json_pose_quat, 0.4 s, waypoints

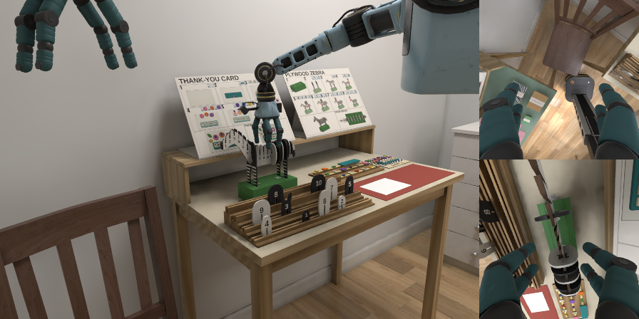R 527 -368 189, 0 -1 -100, 75 -66 0, 68, tips 19 -42 131, 19 42 131, -19 42 131, -19 -41 131. L 498 319 447, 0 0 -100, 0 -100 0, 112, tips 19 66 131, 19 -66 131, -19 -66 131, -19 66 131. Base. Camera 107 634 427, 45 -85 -26, -89 -45 -4
{"right": {"position": [0.527, -0.368, 0.189], "rotation": [0.005, 0.910, 0.414, -0.005], "gripper": 0.068, "thumb": [0.019, -0.042, 0.131], "index": [0.019, 0.042, 0.131], "middle": [-0.019, 0.042, 0.131], "ring": [-0.019, -0.041, 0.131]}, "left": {"position": [0.498, 0.319, 0.447], "rotation": [0.000, 1.000, 0.000, -0.002], "gripper": 0.112, "thumb": [0.019, 0.066, 0.131], "index": [0.019, -0.066, 0.131], "middle": [-0.019, -0.066, 0.131], "ring": [-0.019, 0.066, 0.131]}, "base": [0.000, 0.000, 0.000]}

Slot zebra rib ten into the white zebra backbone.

{"right": {"position": [0.453, -0.360, 0.206], "rotation": [-0.002, 0.993, 0.117, -0.004], "ring": [-0.019, -0.042, 0.131]}, "left": {"position": [0.497, 0.320, 0.447], "rotation": [0.000, 1.000, 0.000, -0.001]}}
